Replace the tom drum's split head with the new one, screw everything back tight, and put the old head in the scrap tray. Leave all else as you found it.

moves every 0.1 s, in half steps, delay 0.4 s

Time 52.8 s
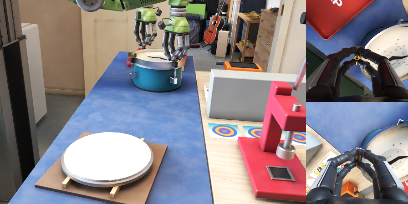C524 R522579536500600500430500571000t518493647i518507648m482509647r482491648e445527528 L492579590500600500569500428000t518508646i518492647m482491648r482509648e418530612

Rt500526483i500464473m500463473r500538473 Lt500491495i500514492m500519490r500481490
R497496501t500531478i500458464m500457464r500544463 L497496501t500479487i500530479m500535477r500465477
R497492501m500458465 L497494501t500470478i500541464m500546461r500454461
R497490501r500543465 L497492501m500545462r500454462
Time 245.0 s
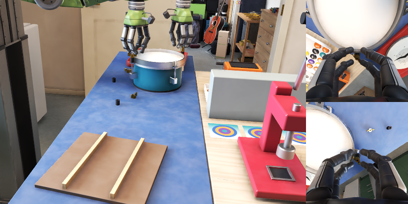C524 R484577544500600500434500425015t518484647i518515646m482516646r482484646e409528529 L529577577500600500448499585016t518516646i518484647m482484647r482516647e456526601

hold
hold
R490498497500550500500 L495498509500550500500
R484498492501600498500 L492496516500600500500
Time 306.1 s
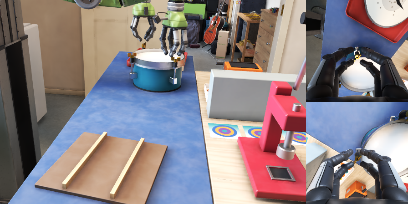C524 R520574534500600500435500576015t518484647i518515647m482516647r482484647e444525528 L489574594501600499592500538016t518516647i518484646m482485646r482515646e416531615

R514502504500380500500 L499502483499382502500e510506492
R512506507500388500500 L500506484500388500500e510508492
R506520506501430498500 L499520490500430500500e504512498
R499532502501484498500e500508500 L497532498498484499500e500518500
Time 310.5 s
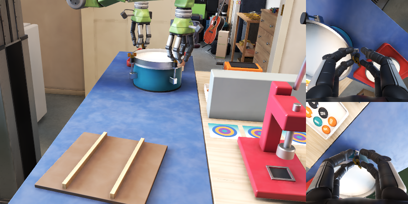C524 R526580534499600500430499429015t518484647i518515647m482516646r482485647e449516528 L486580587500600500454500589016t518516647i518484646m482484647r482516646e416537613

R479500492500618500500 L495498520501618498500
R479498496502620501500m500499500 L499498518500620500500
R478498501500620500500 L504498516500618500500
R480498506500618500500 L507498516500618500500r500499500
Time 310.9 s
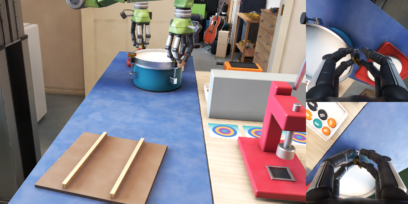C524 R526580534500600500420500440015t518484647i518515647m482516646r482484647e448517528 L486580588500600500467500595016t518516647i518484646m482484647r482516646e415537613

R482500510500618500500 L511498513501620498500
R486500512500620500500 L513498510501620498500
R488498516502620501500 L516498505501620498500e514472499
R490498517502618501500m500499500 L516498500500618500500r500498500e518476497
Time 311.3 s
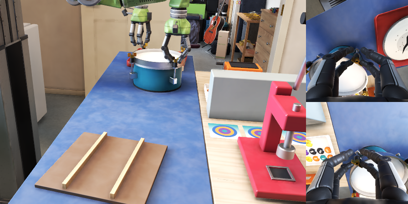C524 R522580533501600500403501524015t518484647i518515647m482516647r482484647e444523528 L486580592500600500552500585016t518516647i518484646m482484647r482516646e414533615

R494500517500620500500e502506504 L515500498500620500500e519488495
R499500518500620500500e505506508 L514500492501620498500r500497500
R504498516500618500500m500499500r500502500e507500504 L512498488501618498500e516494493
R505498515501620498500e510496503 L508498486501618498500e514494492
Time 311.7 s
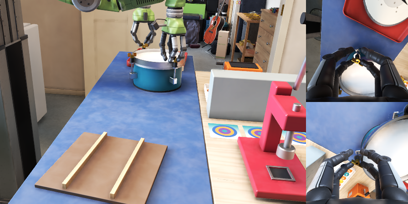C524 R519580535500600500458500591015t518484647i518515647m482516647r482484647e442528529 L490580594500600500599500512016t518516647i518484646m482484647r482517647e416528615

R509498512501620498500e505494503 L505498484500620500500r500497499e511492493
R509498508500604500500r500502499 L500498484500604500500
R500492500502520501500m500498499 L496494495500520500500
R488486493500432500500 L492488509498432499500
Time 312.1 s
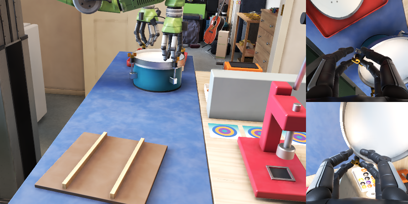C524 R519580539500600499544500590015t518484647i518515647m482516647r482484647e443529530 L493580593500600500572500431016t518516647i518484646m482484647r482517647e419526614

R484482488500390500500r500501499 L488482516498390499500r500498499
R485480486500380500500m500501500r500499500 L483480516500380500500r500501500
R489482484500380500500m500501500 L483482513500380500500
R494486482500380500500 L483486508500380500500
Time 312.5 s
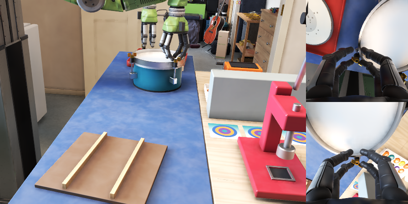C524 R521580541500600500587500550015t518484647i518515647m482516647r482485647e445528531 L495580590500600500521500402016t518516647i518484646m482484647r482515647e421524613

R501490482499380502500 L484490504499380502500
R504494482497380501500 L481494500499382502500
R508496484498382499500 L482498496501382503500
R510496487500382500500 L482498491501382503500
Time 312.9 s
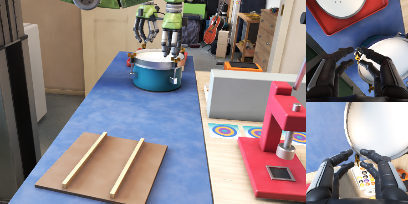C524 R518576538501600500519500598015t518484647i518515647m482515646r482485646e442526530 L492576594501600499588499452016t518516647i518484646m482484647r482515646e418528614

R511496490500380500500 L484498488500382500500
R513496494500380500500e518486497 L485498486500382500500e498506496
R514498497498382499500 L490500485499380502500e500496496
R516498500498382499500 L494500482499380502500e504500493
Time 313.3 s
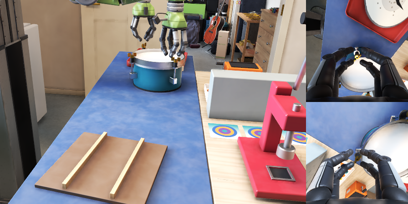C524 R520575534501600500435501576015t518484647i518515647m482516646r482485646e442522528 L488575594501600500592500538016t518516647i518484646m482484647r482515646e416532615

R516502505500380500500 L499502483500382500500e508506491
R514508508500388500500 L500506484498390499500e509506494
R506520506499430497500 L499522490498430499500e501508498
R499530502499484497500e499506502 L497532498500482500500e497514501
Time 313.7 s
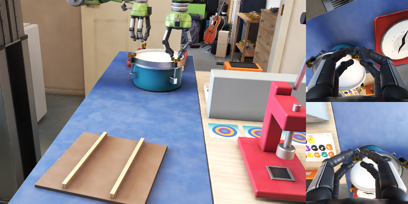C524 R523574533500600500400500497015t518484647i518515647m482516646r482485646e446518528 L486575591500600500528500596016t518516647i518484646m482484647r482515646e415534614

R489524495500546500500 L495524509500546500500
R484506492501594498500e490530497 L495506516498594499500
R480498495501616498500e486538496 L496500518500616500500
R478498498500620500500 L499498518501620498500
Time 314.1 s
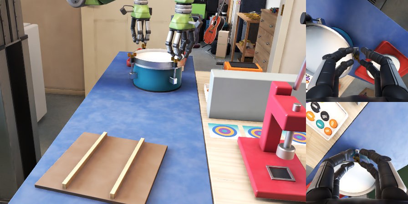C524 R526577534500600500428500430015t518484647i518515647m482516646r482485646e449514528 L486577587501600500456500590016t518516647i518484646m482484647r482515646e416536613

R480500502500620500500 L504498516501620498500
R481500505500620500500m500499500 L507498516500618500500
R482500510500618500500 L512498512500618500500
R484500514500620500500 L514500508501620498500
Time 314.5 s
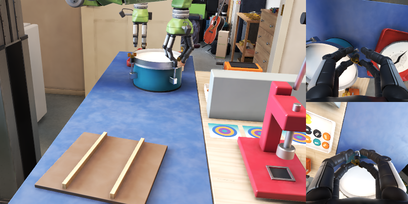C524 R524580533501600500402500480015t518484647i518515647m482516646r482484646e446519528 L486580590500600500511500599016t518516647i518484646m482484647r482516647e414535614

R489500514502620501500r500501501 L516498505501620498500
R491500515502618501500 L515498502501620498500
R494498517500618500500m500499500 L514500497501618498500r500498499
R499500518500620500500m500498500r500501500e504504505 L514498492501618498500e518492494
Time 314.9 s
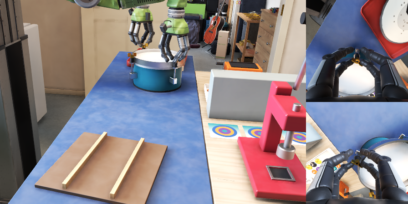C524 R520580534501600499423501564015t518484647i518515647m482516647r482484646e443525528 L488580593500600499584500554016t518516647i518484646m482484647r482517647e414530615

R504500516501620498500e508502507 L512498488500620500500r500497499
R507498516501620498500r500501499 L508498486500620500500
R509498512500620500500 L506498483501620498500
R509498508502602501500r500502499 L501498482501604498500
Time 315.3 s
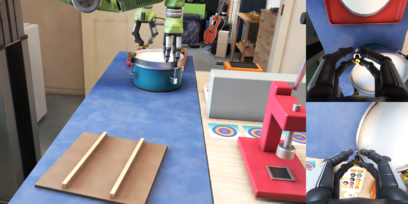C524 R518580537500600499501501600015t518484647i518515647m482516647r482484647e442529530 L492580594500600500595500468016t518516647i518484646m482484647r482517647e417526615

R498492499501520498500e512496500 L496492495500520500500r500497499e504516498
R488486493501432498500r500502499 L491486511498430499500
R482482487500388500500 L488482516498388499500
R485480486500380500500m500500499r500499500 L485482517500382500500r500500501e497506505
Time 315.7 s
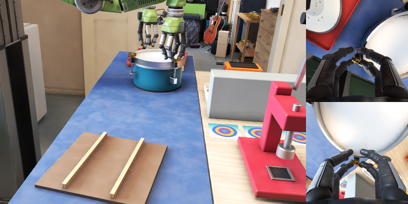C524 R520580541500600499579500561015t518484647i518515647m482516647r482484647e444529531 L495580591500600500534500406016t518516647i518484646m482484647r482517647e420523613

R492482483500380500500m500501500e498484492 L484482511500380500500r500501501e495506504
R497486482499382502500e503492495 L483486508499382502500e493510503
R500492481497382501500 L482492503499382502500r500501500
R504490482498380499500 L482492499500380500500
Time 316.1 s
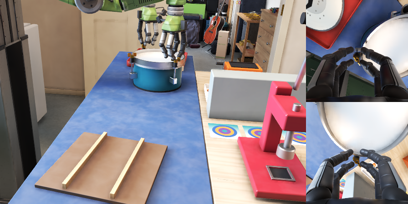C524 R519578540501600500560500580015t518484647i518515647m482515647r482485646e443529531 L494578592501600500558499419016t518516647i518484646m482484647r482514646e419527614

R505496484499380502500 L480498495501380503500
R507496488499380502500e512466496 L479498492499380502500
R512496491500380500500e514466497 L483498490500382500500
R516498493500380500500e514470497 L487500487500382500500e500516496
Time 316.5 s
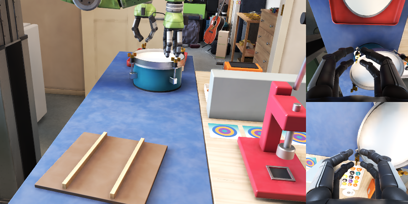C524 R519575536501600500475500597015t518484647i518515647m482515647r482484646e443526529 L490575594501600499600499495016t518516647i518484646m482484647r482515647e417529615

R515498498498382499500e517474499 L490500485499382502500e506508494
R516498500498382499500e516472500 L494498482499382502500
R513502506500380500500e515472502 L497502482499380502500
R512506507500390500500e509486501 L500508484498388499500e506500494
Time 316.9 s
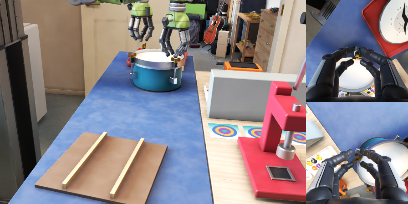C524 R521575533500600500409500541015t518484647i518515647m482516647r482484646e444520528 L487575592501600500566499575016t518516647i518484646m482484647r482516647e415534614

R506518506501432498500e511494502 L502520489500430500500
R501530503501474498500 L498532496
R496526500 L497524501
L499506502
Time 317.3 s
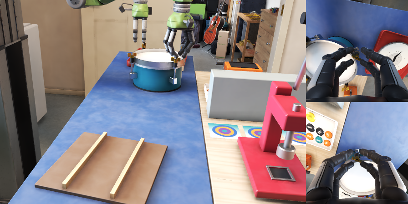C524 R525575533500600499411500454015t518484647i518515647m482516647r482484646e448514528 L486575589500600500484500599016t518516647i518484646m482484647r482516647e416538613

L497500501498500499500
hold
hold
R490498497500550500500 L498498508501550498500
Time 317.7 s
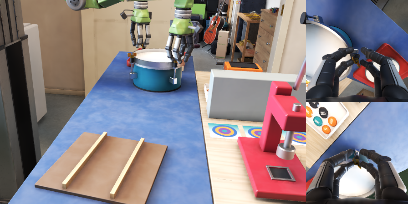C524 R526580534500600500430500429015t518484647i518515647m482516647r482484646e449514528 L486580587500600500454500589016t518516647i518484646m482484647r482516647e416539613

R484498492500600500500 L495496516503600499500
R478498494500620500500 L496496518502618501500
R478498498500620500500 L501498517500618500500
R479498504500620500500 L504498516500620500500
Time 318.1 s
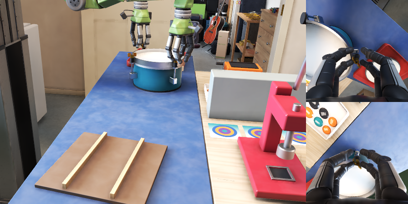C524 R526580534500600500429500429015t518484647i518515647m482516647r482484646e449515528 L486580587500600500454501589016t518516647i518484646m482484647r482516647e416539613

R480498506500618500500r500501500 L507498516500620500500
R482500510502618501500 L512500512500620500500
R486500512502620501500 L514498508501620498500r500498499
R488500516500620500500r500502500 L516498505501620498500
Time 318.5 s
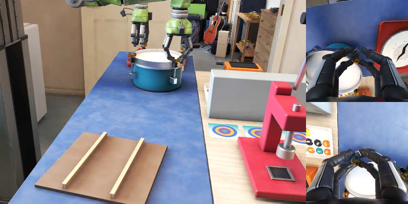C524 R523580533500600500400500502015t518484647i518515647m482516647r482484647e445520528 L486580591500600500532500595016t518516647i518484646m482484647r482517647e414535614

R490498517500618500500m500499499 L516498500501618498500
R494498517500618500500 L514498497500618500500r500497499
R499500518502618501500 L513498494500618500500
R504500516502620501500r500502499 L512498488500620500500
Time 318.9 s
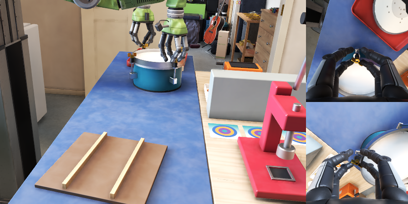C524 R519580535500600500439500580015t518484647i518515647m482516647r482483647e442526528 L489580594500600500594500533016t518516647i518484646m482484647r482517647e415531615

R505498515500620500500m500499500r500503499 L509498485501620498500
R509498512500618500500e509500505 L506498483501620498500e511496493
R508496510501602498500m500498500e514494504 L502498485500602500500r500497499
R499492502500522500500 L497492498500520500500
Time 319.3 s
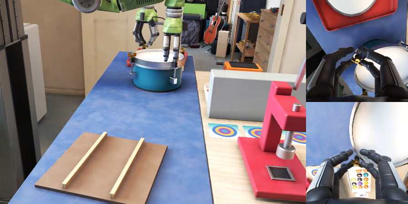C524 R519580539500600500523500597015t518484647i518515647m482516646r482483647e442529530 L493580593500600500586500448016t518516647i518484646m482484647r482517647e419526614

R490486494500432500500r500502499 L492486509498432499500
R484482488500388500500 L488482516498388499500r500498500
R483482485500380500500m500501500r500499500 L485482517500380500500r500501500
R490482482500382500500m500501500 L483482513500380500500r500502501
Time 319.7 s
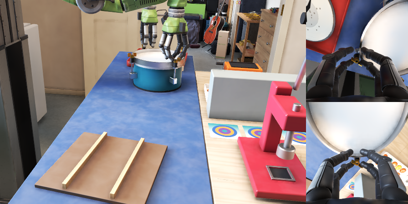C524 R521580541500600500588500547015t518484647i518515647m482517647r482484647e445529531 L495580590500600501518501402016t518516647i518484646m482484647r482516646e421524613

R495484481500380500500e499488495 L481486507500382500500e491510504
R501488482500380500500 L482492503500382500500e492512502
R504494482499382502500 L482494499500382500500
R508496484499382502500e509468494 L482496496500382500500
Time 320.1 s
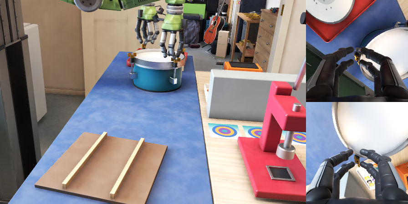C524 R519577539500600500540500591015t518484647i518515647m482515646r482486646e443528530 L493577593500600500575500434016t518516647i518484646m482484647r482514646e419526614

R510496487500380500500e512470496 L481498493500380500500
R512498491501380498500e514474497 L483500490499380502500
R513500494500382500500e514474497 L487500487499382502500
R515496498498380499500e516472500 L490498485500380500500e504512493
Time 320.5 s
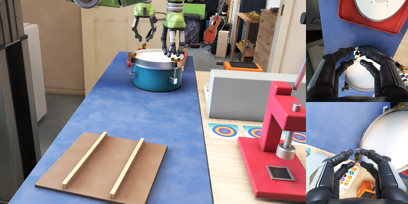C524 R519575535500600500454500589015t518484647i518515647m482516646r482485646e443524529 L489575594501600500599499517016t518516647i518484646m482484647r482516647e416530614

R516498500501380498500e518472501 L494500482500382500500e504502493
R514500504501380498500e517474503 L499502483498382499500e506502494
R510506506500390500500e514478504 L500506484498390499500e509504494
R505520508498432499500e510492503 L499520490500430500500e505510496
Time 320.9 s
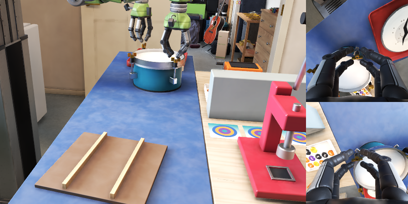C524 R522575533499600500402499520015t518484647i518515647m482516646r482485646e445518528 L486575592500600500549500587016t518516647i518484646m482484647r482516647e416535614

R501530503499484497500 L498532499500482500500
R490524497501544498500 L496524507500544500500
R484508492501594498500 L493508515500594500500
R478502494500616500500 L496500518500616500500
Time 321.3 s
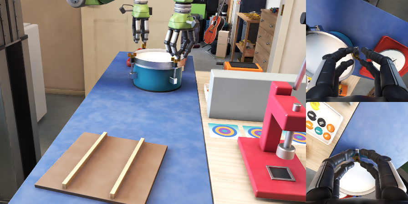C524 R526576534499600500422499438015t518484647i518515647m482516646r482485646e449512528 L486576588501600500465500594016t518516647i518484646m482484647r482516647e416536613

R478500498500616500500 L500500519500616500500
R483500501500594500500 L503500514500594500500
R489500503500568500500 L504500509500568500500
R495500501500538500500 L501500505500538500500
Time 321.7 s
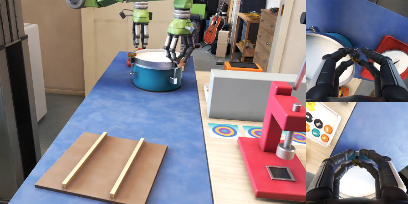C524 R525581533500600500409500458015t518484647i518515647m482516647r482485646e447516528 L486581589500600501488499599016t518516647i518484646m482484647r482516647e415537613

Rm500499500 Lr500499499
hold
R497498501
Rm500498500
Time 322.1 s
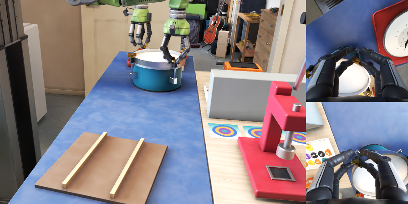C524 R521581533500600500404500527015t518484647i518515647m482516647r482484647e444521528 L487581592500600500555500583016t518516647i518484646m482484647r482516647e414534615

Rr500501500 Lr500498500
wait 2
R495500501500516500500 L499498502500516500500
R493500503500534500500 L501498503500534500500
R493500503500540500500m500498499 L502500504500540500500
R493500503500540500500 L502500504500540500500
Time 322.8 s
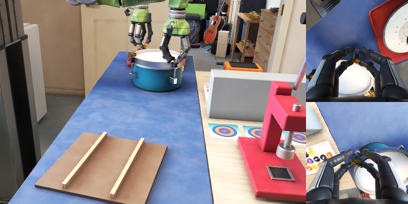C524 R521581533500600500405500533015t518484647i518515647m482516647r482484647e444522528 L487581592500600500560500580016t518516647i518484646m482484647r482516647e414533615

R493498503500538500500r500502500 L502498504500540500500
R493498503500538500500 L503500502500538500500r500497499
R493500503500540500500 L503500502500538500500
R492500505500540500500m500497499 L503498502500540500500
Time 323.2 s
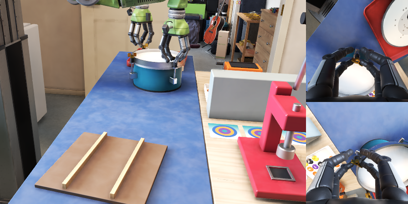C524 R521581534500600500414500550015t518484647i518515647m482516647r482484647e443523528 L487581593500600500574500567016t518516647i518484646m482484647r482517647e414533615

R494498506500538500500e502506501 L503498502501540498500e504486500
R495500504500538500500r500502499e503500502 L503498499501540498500r500497499e500492500
R495498504500540500500 L503498499500538500500
R495498504500540500500 L503500499500538500500
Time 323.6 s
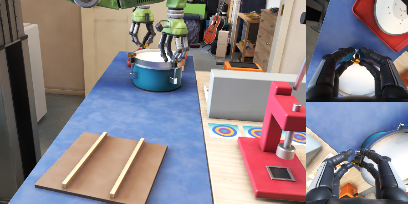C524 R520581534500600500432500573015t518484647i518515647m482517647r482484647e442525528 L488581594500600500590500543016t518516647i518484646m482484647r482516647e415531615

R497500505500540500500 L504500498500540500500r500496499
R497498505500540500500m500496499 L504498498500540500500
R497498505500538500500 L504498498500540500500m500502499
R497500505500538500500r500503499 L504500498500540500500
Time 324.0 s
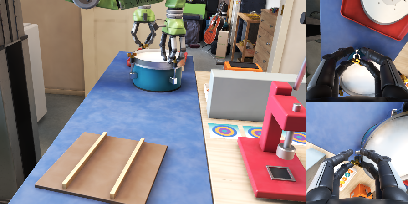C524 R519581535500600500456500590015t518484647i518515647m482516647r482484647e442526529 L490581594500600500599500515016t518516647i518484646m482484647r482517647e416529615

R497498505500540500500 L502500497500540500500r500495499
R498498503500540500500r500504499 L502498497500540500500
R498500503500536500500 L500498496500536500500
R498498503501532498500 L500500496500532500500r500495498
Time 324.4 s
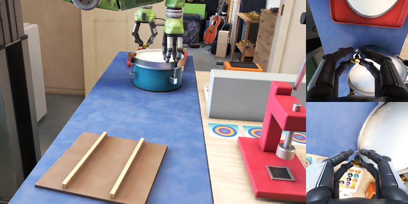C524 R519581537500600499484501599015t518484647i518515647m482516647r482483647e442527529 L491581594500600500599500485016t518516647i518484646m482483647r482517647e417528615

R498498503501530498500m500495499 L500500496500530500500m500503499
R498500503500528500500r500505498 L500498496500530500500r500494498
R497500501500522500500 L498498496500522500500m500504499
R497498501500516500500 L498498496500516500500
